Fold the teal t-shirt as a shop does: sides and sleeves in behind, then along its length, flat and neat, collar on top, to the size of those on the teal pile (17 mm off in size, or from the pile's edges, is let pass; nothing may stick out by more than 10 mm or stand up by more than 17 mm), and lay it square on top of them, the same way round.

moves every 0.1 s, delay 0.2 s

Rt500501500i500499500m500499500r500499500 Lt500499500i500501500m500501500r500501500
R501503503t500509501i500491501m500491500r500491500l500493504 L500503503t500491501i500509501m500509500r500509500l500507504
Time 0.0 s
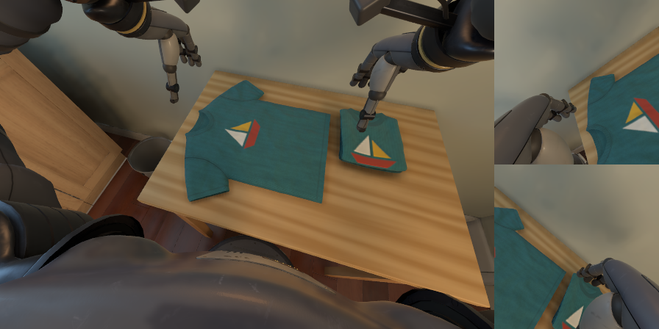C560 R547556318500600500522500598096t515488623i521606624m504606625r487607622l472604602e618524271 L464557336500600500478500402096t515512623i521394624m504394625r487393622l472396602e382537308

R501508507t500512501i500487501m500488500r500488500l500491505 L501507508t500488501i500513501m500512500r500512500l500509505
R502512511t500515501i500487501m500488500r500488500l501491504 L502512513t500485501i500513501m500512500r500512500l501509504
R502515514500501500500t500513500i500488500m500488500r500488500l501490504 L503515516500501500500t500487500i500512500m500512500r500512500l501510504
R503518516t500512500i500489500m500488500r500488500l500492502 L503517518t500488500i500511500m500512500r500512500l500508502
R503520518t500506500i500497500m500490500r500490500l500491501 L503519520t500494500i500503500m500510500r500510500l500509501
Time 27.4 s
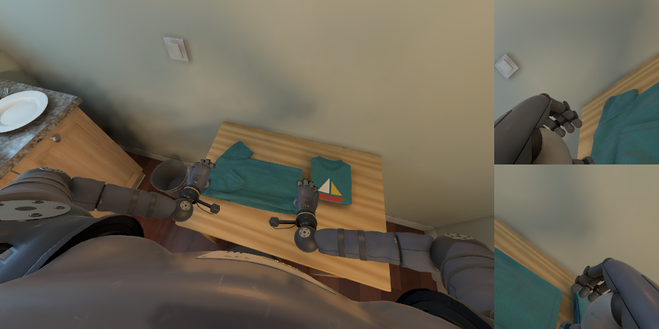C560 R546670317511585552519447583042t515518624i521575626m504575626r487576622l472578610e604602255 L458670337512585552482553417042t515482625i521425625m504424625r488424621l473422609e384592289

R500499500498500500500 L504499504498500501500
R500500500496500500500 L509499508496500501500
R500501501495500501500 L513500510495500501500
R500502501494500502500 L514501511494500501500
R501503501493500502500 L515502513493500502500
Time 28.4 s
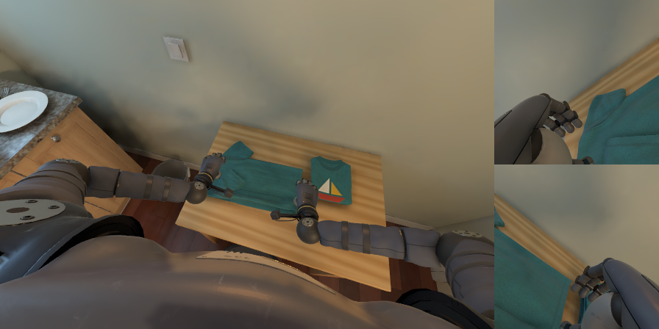C560 R546673317508593535521464591042t515518624i521575626m504575626r487576622l472578610e606600257 L468672346508593536480537409042t515482625i521425625m504424625r488424621l473422609e391593295

R500510502490500502500 L512510511490500502500e515498516
R500511502490500503500 L511511509491500502500
R500511501490500503500e500495509 L508511507491500502500
R500511501491500502500 L506511505491500502500
R501511501493500501500 L504511504492500502500
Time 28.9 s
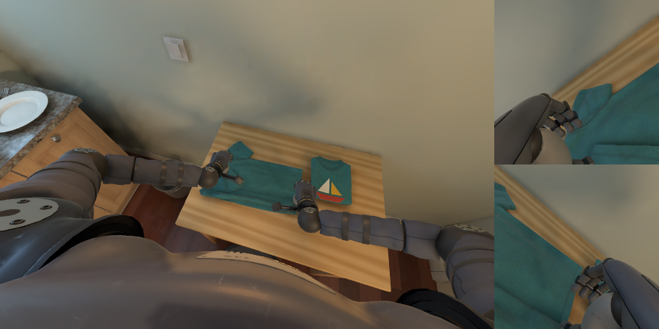C560 R546679317504598517522482596042t515518624i521575626m504575626r487576622l472578610e606598259 L475678351504598519479519404042t515482625i521425625m504424625r488424621l473422609e399594303

R501511501495500501500 L503512503494500502500
R500512501496500501500 L502512502495500501500
R500512500496500501500 L501513501496500501500
R500511500497500501500 L501512501497500501500
R500508500498500500500 L501510500498500500500
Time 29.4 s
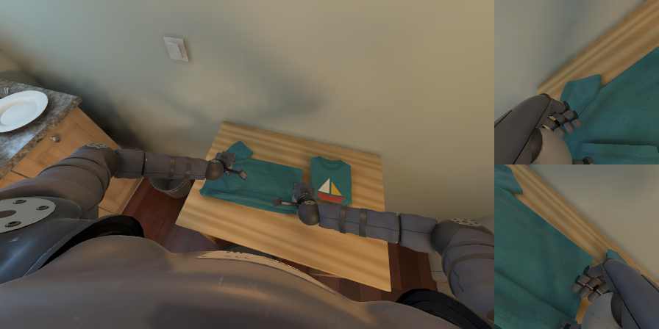C560 R546685317501600506522494597042t515518624i521575626m504575626r487576622l472578610e605598262 L476685352501600506478506403042t515482625i521425625m504424625r488424621l473422609e404594306

R500505500 L500505500499500500500
hold
L500500500
hold
Rt500504500i500495500m500495500r500495500l500498500 L500500499t500495500i500504500m500504500r500504500l500504500
R500501498t500512500i500487500m500488500r500487500l500490500 L500501498t500488500i500512500m500512500r500512500l500512500
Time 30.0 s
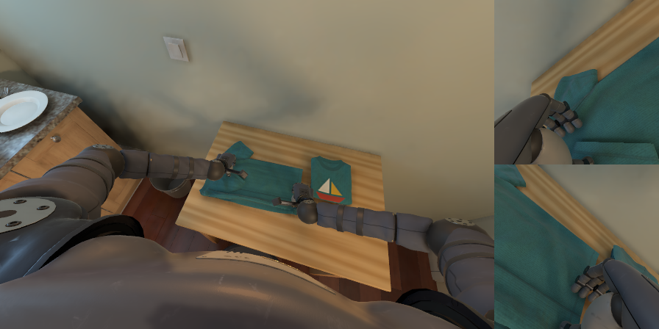C560 R546688317501600504522496597042t515518624i521575626m504575626r487576622l472578610e603599263 L476688352501600504478504402042t515482625i521425625m504424625r488424621l473422609e406596307

R499502496t500512500m500488500 L499501496t500488500i500512500m500512500r500512500l500512500
R499501495t500504500m500494500r500494500l500491499 L499501496t501489498i500505499m500503499r500506500l500506500
R499501497t500504500m500498500r500498500 L499501497t500498500i500503500m500503500r500502500l500502500
R500501497t501507498i500495499m500497499r500493500l500491500 L499501497t501491497i500506498m500504499r500506500l500506500e500498502
R499501497t502520493i500488496m500493497 L499500497t502478492i499514496m500508498e500497502
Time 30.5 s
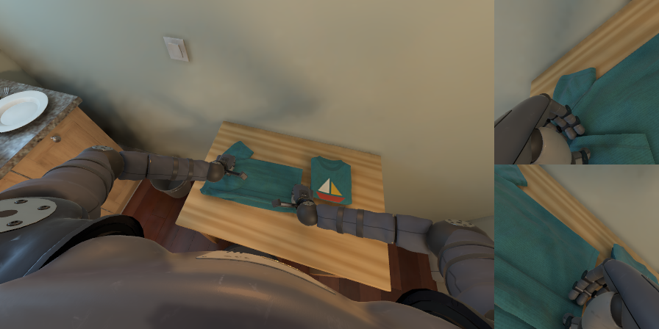C560 R546688316501600504522496597019t515529624i521562626m504563626r487564622l472566609e604599262 L476688351501600504478504402018t516469624i521436625m504435625r488436621l473434609e406596306

R499501497t503527489i499484494m500491496r500494499l500494500 L499500497t504468485i499518493m500510496r500505500l500505500e499499500
R499500498t501514495i499492497m500495498r500497499l500497500 L499500497t502481491i500511496m500507497r500503500l500503500e499501498
R500499498t500502500i500496499m500499501r500497500l500498500 Lt501490496i500508498m500502500r500503500l500503500
Rt500496502i500498500m500500501l500498500 Lt500496499i500506499m500499501
Rt500495503i500498500m500500501r500497500l500497500 Lt500499500i499504499m500499501r500502500l500502500
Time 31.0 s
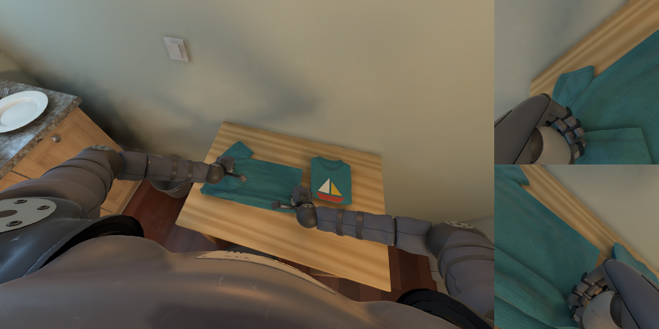C560 R545689315501600504522496597000t516546619i520554623m504556623r487556621l472558609e603600261 L476689349501600504478504402000t516456620i521443623m504445622r488443622l472441609e405596306

Rt500494503i500499500 Lt500501501i500503499m500500501r500502500l500502500
Rt500495502r500498500l500498500 Lt500503502i500502500m500500501r500502500l500502500
Rt500496502i500500501m500500501r500498500l500498500 Lt500504502i500501500m500499501
Rt500497501 Lt500504502r500501500l500501500
Rt500497501 Lm500500501r500502500l500501500
Rt500499500m500499500r500498500l501498500 Lt500503501i500499501
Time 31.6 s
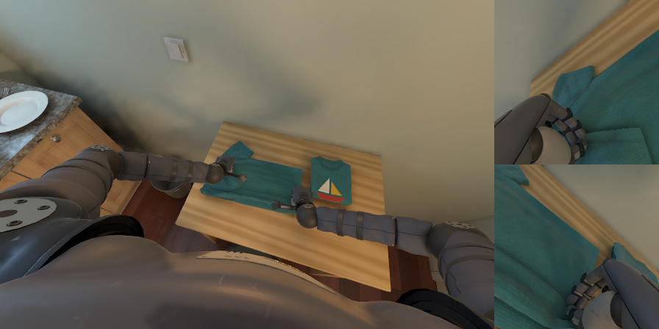C560 R546689314501600504522496597002t515538623i521554625m504556625r487551622l472553609e604600261 L476689349501600504478504402001t516460623i521445624m504443624r488447622l472445609e405596306

Rt500499501 Ll500501500
Rl500499500 Li500500501l500501500
Li500501500m500501500r500501500l500502500
Rt501506498i500496499m500497499r500499500l500499500 Lt500494498i500505498m500503499
R500501500t502519493i499489496m500493498 Lt502481492i499511495m500506497
Rt504531484i499482492m501490496 Lt504469484i499517492m500509495
Rt505533481i499480490m501490495r500499500l500499500 Lt505466481i499519491m501509496
hold
